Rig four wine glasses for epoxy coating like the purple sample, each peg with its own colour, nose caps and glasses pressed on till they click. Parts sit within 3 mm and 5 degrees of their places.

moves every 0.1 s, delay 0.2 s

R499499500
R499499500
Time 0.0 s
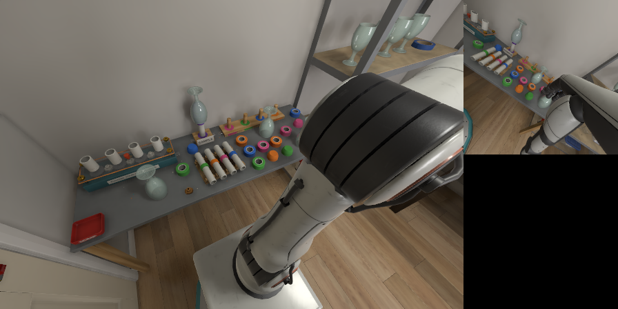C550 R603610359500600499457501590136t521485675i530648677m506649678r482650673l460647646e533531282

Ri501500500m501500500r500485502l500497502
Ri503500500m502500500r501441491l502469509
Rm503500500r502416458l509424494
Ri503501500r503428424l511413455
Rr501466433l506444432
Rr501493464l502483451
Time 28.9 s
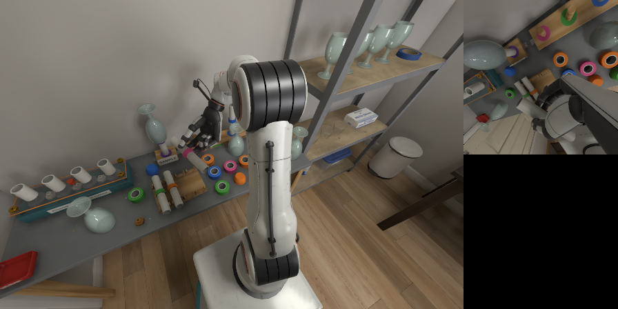C550 R454629371435522428508597523026t521544676i534591678m509592677r485561579l469560572e514539314

R507490514504504517500
R506490514506505518500
R505492515507506517500t507543482i496476491m499478490
R504493515508506516500
R504493516509507515500
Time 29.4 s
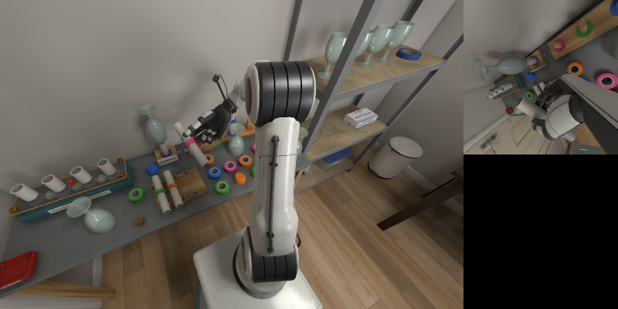C550 R457622380426504433476592532026t521544676i534591678m509592677r485561579l469560572e520541318

R503494516509509514500
R503496515510510513500
R502497515511510512500
R502497516512510510500
R501497516512511509500
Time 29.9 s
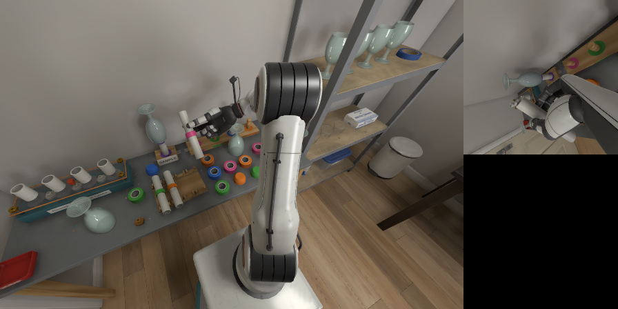C550 R458619390418494444459575552026t522544676i534591678m509592677r485561579l469560572e523542321

R501498516512512508500
R500499515512513507500
R499500515512514506500
R499501515513514505500
R498501515513514503500
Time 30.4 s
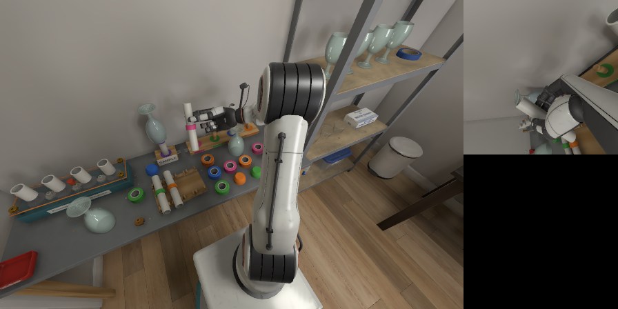C550 R458618400409491460461552576026t522544676i534591678m509592677r485561579l469560572e525542321

R498502515512514502500
R497502514512515501500
R496504514511516500500
R495504514511516499500
R494505515511516498500
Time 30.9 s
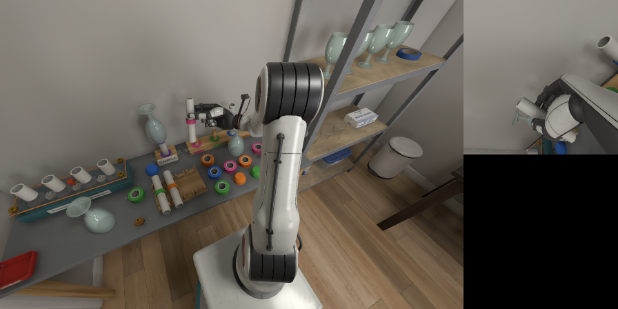C550 R457619411402494483482529594026t522544676i534591678m509591677r485561579l469560572e524542320

R494506515510516497500
R493507514510516496500
R492508513509515496500
R491508512507513496500
R492507509505511496500
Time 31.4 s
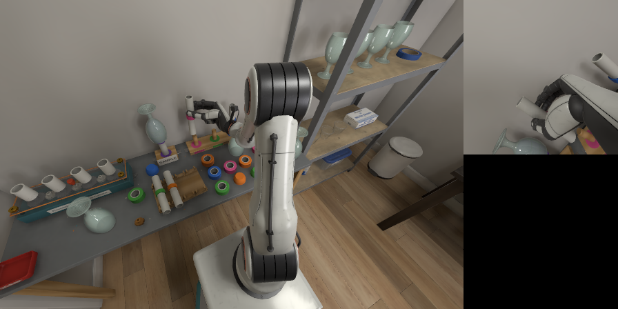C550 R454623422401500511511508599026t522544676i534591678m509591677r485561579l469560572e519542320

R494505505503508497500
R496502502501504499500
hold
hold
R500499498500500500500
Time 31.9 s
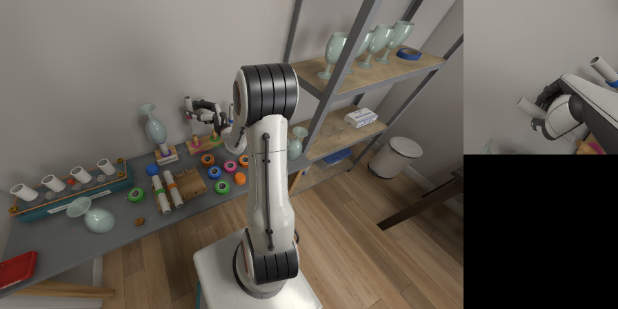C550 R452626427403504526526500597026t522544676i534591678m509591677r485561579l469560572e515543322

hold
R500500498
R500504496
R501509494499500499500
R501512495
R500513497
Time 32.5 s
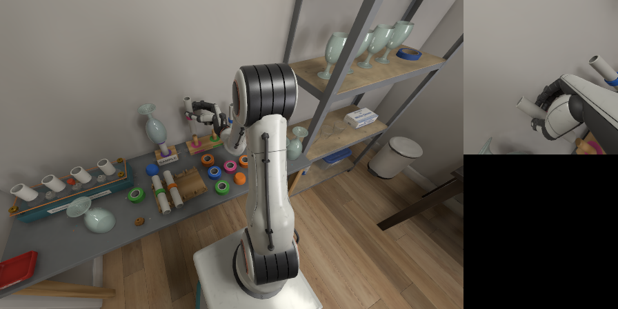C550 R452628426403504526526500597026t522544676i534591678m509591677r485561579l469560572e514544322

R500512499
R501509500
R501511499
R500516499
R500522499
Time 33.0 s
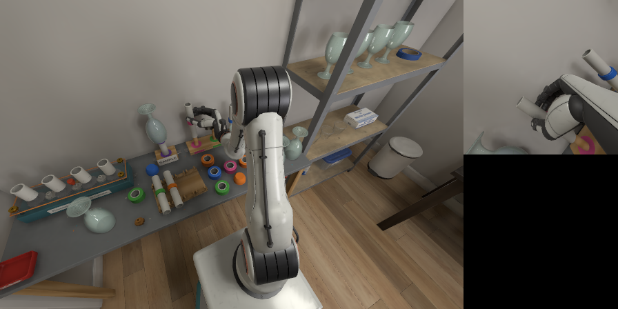C550 R452635425404505526526501597026t522544676i534591678m509591677r485561579l469560572e514546326

R501526499
R501524499
R501520499
R500514499
R501509499
